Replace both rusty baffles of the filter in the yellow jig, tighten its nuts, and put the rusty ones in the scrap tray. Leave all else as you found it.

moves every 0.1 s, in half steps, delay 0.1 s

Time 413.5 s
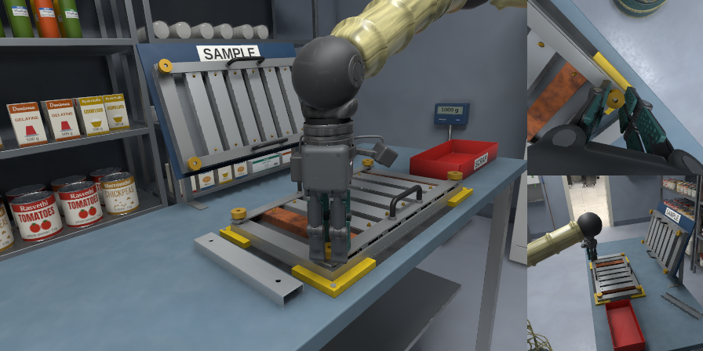C517 R521562355500600500456500410037e606463429

R500500500500604500500
R501500502500604500500e498470484
R500498500500604500500
R502500499500604500500e499470481
R502500499500606500500
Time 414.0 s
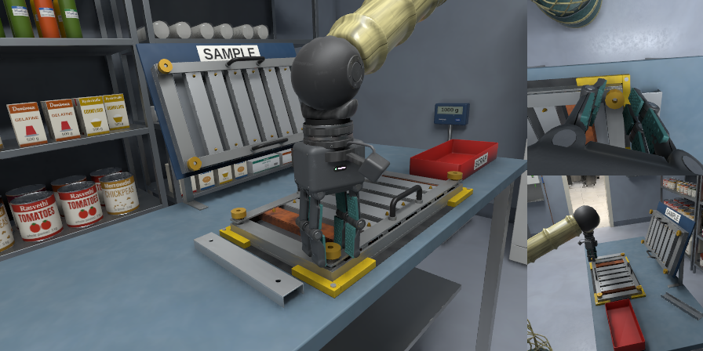C517 R521562355500600500401500485040e606455424

R500498500500608500500e498468477
R500498500500610500500
R500500500499610498500
R499498498498610501500e498460467
R499498498498610501500
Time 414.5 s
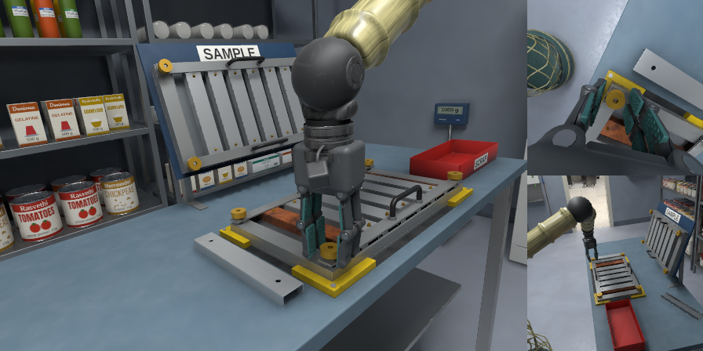C517 R521562355500600500435500576040e605444416

R500500500500610500500e496460461
R500498500500610500500
R502498499500614500500e497454448
R500498500500616500500
R500500500499618498500e496456439
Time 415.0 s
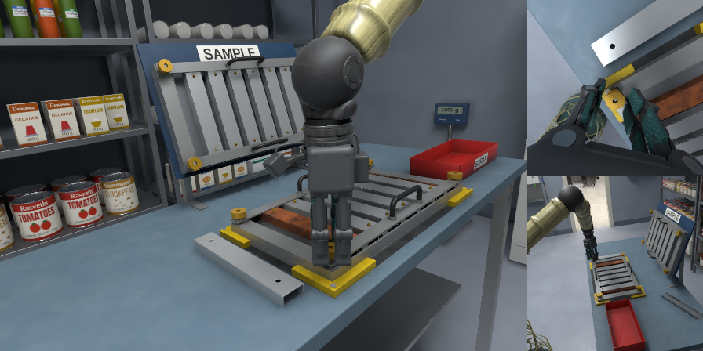C517 R521562354500600500533500595040e605432403

R499500498497620500500
R500500500500622500500e496456429
R500498500500622500500
R500498500500620500500e496462419
R500498500500620500500
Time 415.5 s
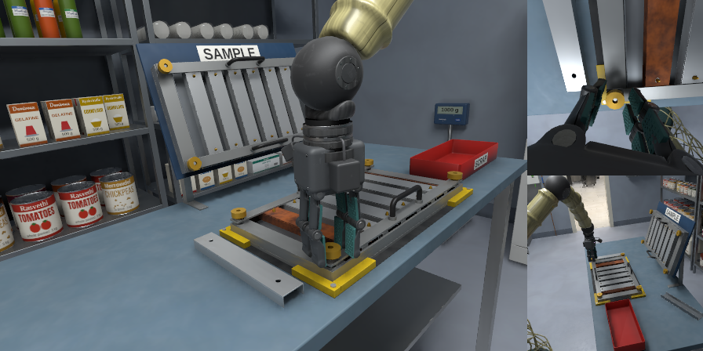C517 R521562355500600500599500511040e603421383

R500498500500614500500e498472418
R500498500500574500500
R500500500500528500500
hold
hold
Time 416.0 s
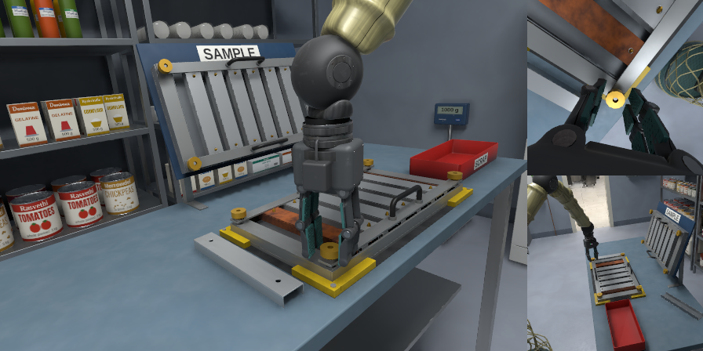C517 R521562355500600500585500447040e603417372

hold
hold
R502500499
R500500497
hold
hold
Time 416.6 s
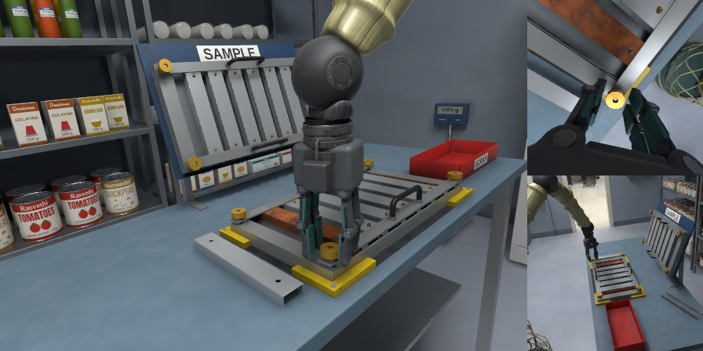C517 R521562354500600500585500447040e603417371

hold
R502500499500498500481
R502500499500488500500
R500500500500450500500
R500500500500408500500e504522571
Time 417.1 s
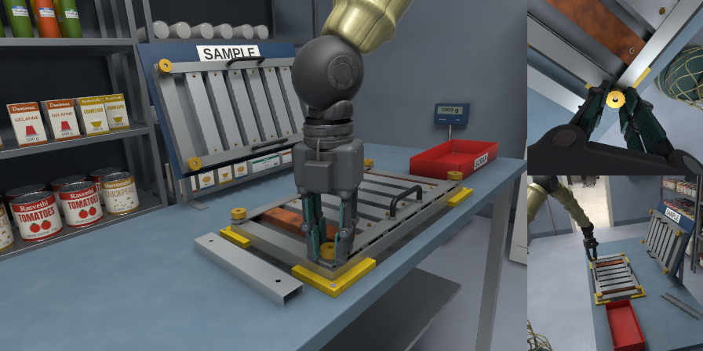C517 R521562354500600500592500461026e603418374

R499500498500386500500
R499500498500380500494e505538590
R500500497500378500500
R499500498499376498500e504548588
R499500498499378498500
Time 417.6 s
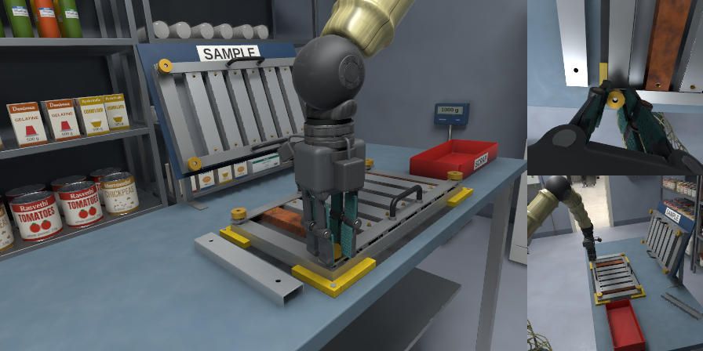C517 R521562354500600501577499564025e604427395

R500500497497380500500e504554578
R499500496498380501500
R499500496500382500500e504554564
R499500496500384500500
R499500496499388498500e502550550
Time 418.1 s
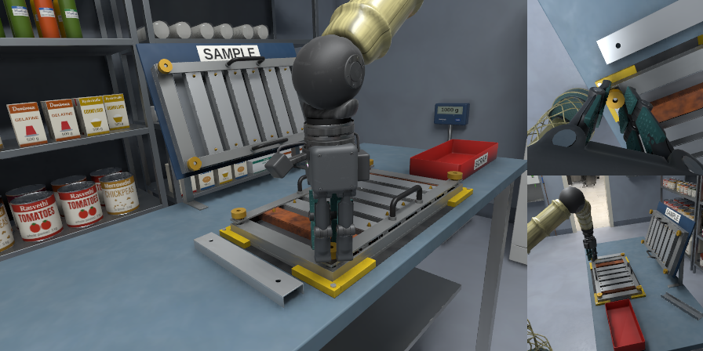C517 R521562355500600501479499598025e605440412

R499500496499388498500
R499500496500388500500e502548540
R499500496498388501500
R499500496497388500500e503546535
R499500496498390501500
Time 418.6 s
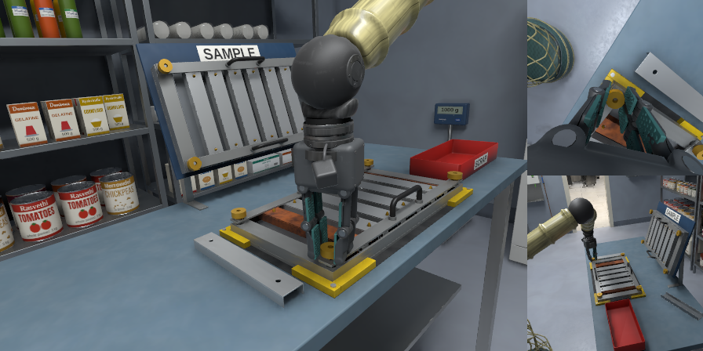C517 R521562355500600501406500533025e606451422

R499500496500392500500e501540526
R499500496500392500500
R499500496499392498500e502538523
R499500496499394498500
R499500496497394500500e501534519
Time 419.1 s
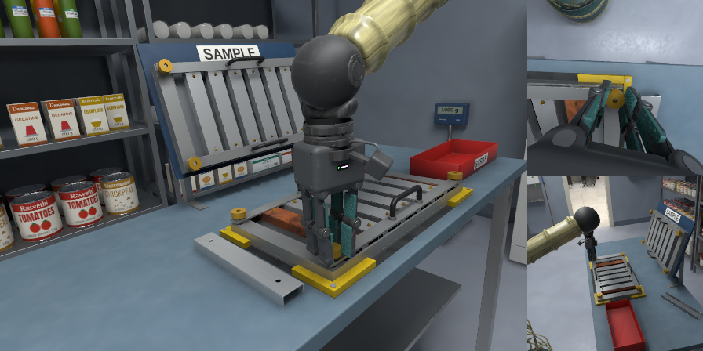C517 R521561355500600501420501440025e606460427

R500500497498394501500e500536517
R500500497500414500500
R500500497500456500500
R499500496500508500515
R499500496499560498500e498490494
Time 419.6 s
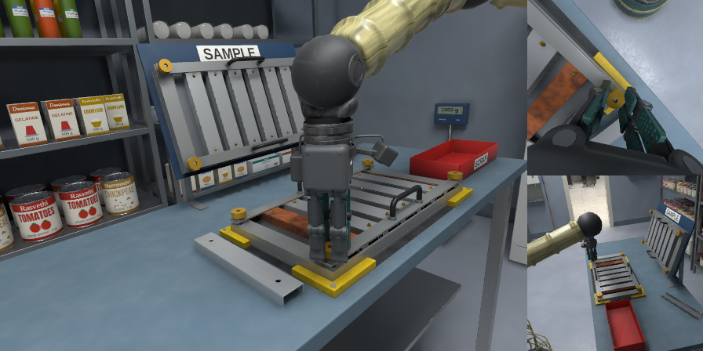C517 R521561355500600500461500408027e606464429

R500500497498594501500
R500500500500604500500e501474487
R501498502500606500500
R500500500500606500500e498474484
R500498500500604500500
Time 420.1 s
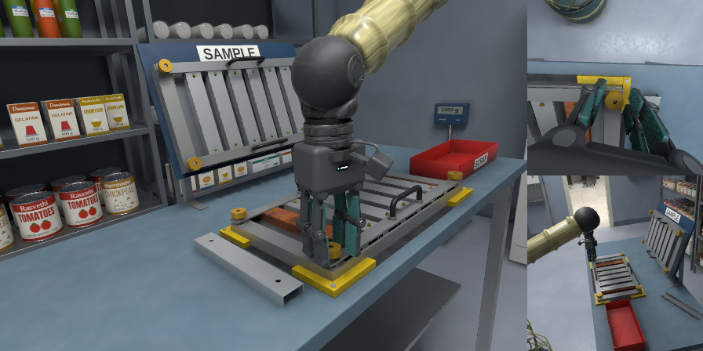C517 R521561354500600500403500476040e606457426

R502500499499606498500e498468480
R499498498500608500500
R500500500500608500500e499464474
R500498500500608500500
R500500500500610500500e499464471
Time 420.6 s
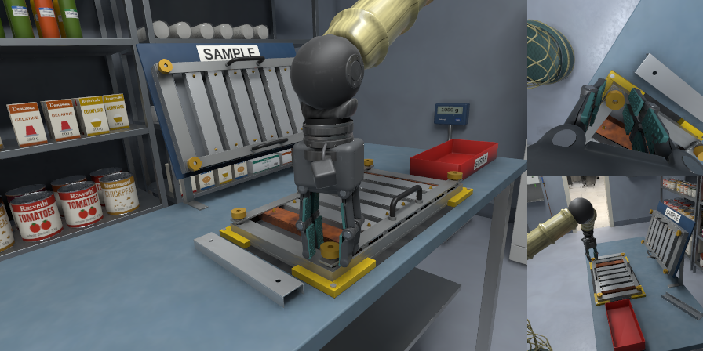C517 R521562354500600500427500568040e605447419

R500498500500610500500
R502500499500610500500e498460462
R499498498500612500500
R499498498498614501500e498454452
R500498500498616501500
